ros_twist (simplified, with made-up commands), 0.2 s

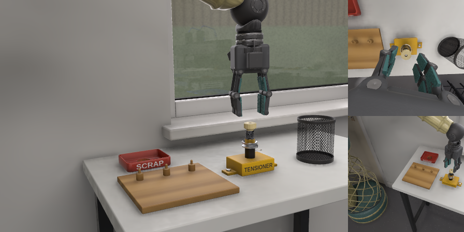R 821 -699 1088, -1 -1 -100, 45 -89 1, 50. Base. Camera -9 -852 1222, 91 38 -18, 38 -92 -4

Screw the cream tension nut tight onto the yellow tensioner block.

twist: {linear: {x: -0.002, y: 0.000, z: 0.114}, angular: {x: 0.00, y: 0.00, z: 0.00}}
gripper: {position: 0.050}
cmd_vel: {linear: {x: 0.000, y: 0.000}, angular: {z: 0.00}}
